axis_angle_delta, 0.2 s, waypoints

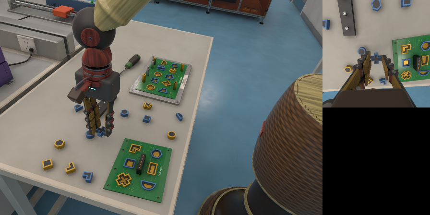R 629 318 69, 1 1 -100, -99 -14 -1, 29. Camera 335 660 531, 27 -71 -65, -90 -43 11

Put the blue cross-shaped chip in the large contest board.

position: -0.5 -6.1 1.6; rotation: -0.62 0.40 0.68 0.7; gripper: 1.9
